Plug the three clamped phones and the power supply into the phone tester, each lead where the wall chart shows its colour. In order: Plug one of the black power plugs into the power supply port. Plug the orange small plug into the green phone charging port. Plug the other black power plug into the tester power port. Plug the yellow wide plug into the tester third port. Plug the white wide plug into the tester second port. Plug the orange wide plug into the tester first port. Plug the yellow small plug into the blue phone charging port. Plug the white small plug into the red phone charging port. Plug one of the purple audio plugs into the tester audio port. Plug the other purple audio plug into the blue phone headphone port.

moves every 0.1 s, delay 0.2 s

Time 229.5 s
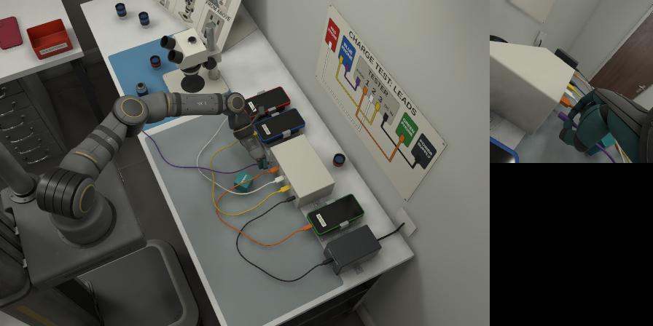C561 R516822428525596486533478408000t515529591i516545592m506538553e428755425

R503499501t502508496
Rt502510495i502491494
R503500500t502511494i502490493
Rt502513493i502488492
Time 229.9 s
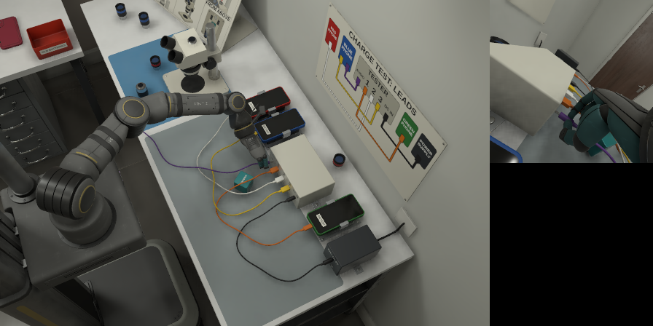C561 R517822428525596486533478408000t515529590i516545592m506538553e428755425

Rt503514492i503487491
Rt503515491i503485489
Ri503485489
hold
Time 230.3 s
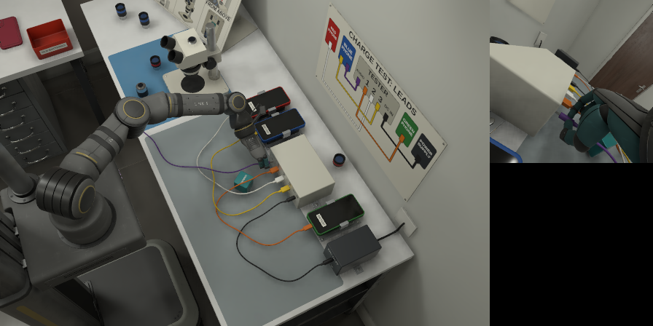C561 R517822428525596486533478408000t514529590i516545592m506538553e429755425

hold
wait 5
Re505493499
R500500500
R499500499
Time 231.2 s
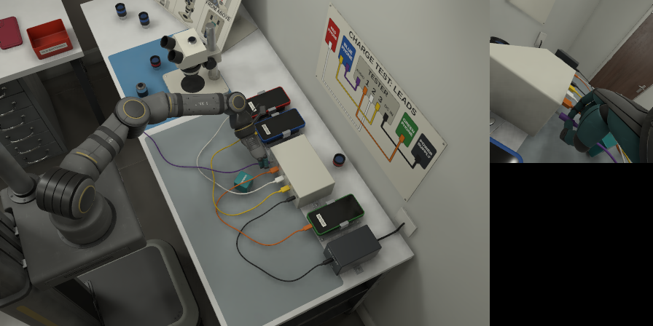C561 R517822428525596486533478408000t514530590i516545592m506538553e429755425

R498500498
R497499498499501501500
R498500498498504503500t502511494i502489493
R499500499498507504500t502507497i502493496
